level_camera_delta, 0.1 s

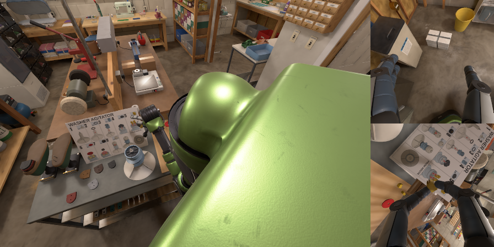R -259 659 543, -65 63 42, -70 -72 -1, 38, tips 0 -12 145, 12 13 147, -12 74 147. L -445 788 -599, -47 74 -48, -55 18 82, 126, tips 0 75 145, 12 -74 147, -12 -74 147. Base. Head -66 50. Camera 909, 0 77 64, 100 0 0

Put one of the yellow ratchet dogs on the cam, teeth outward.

R469495461512452475485t500503500i500495498m500500500 L500500500500500500500 B500500500
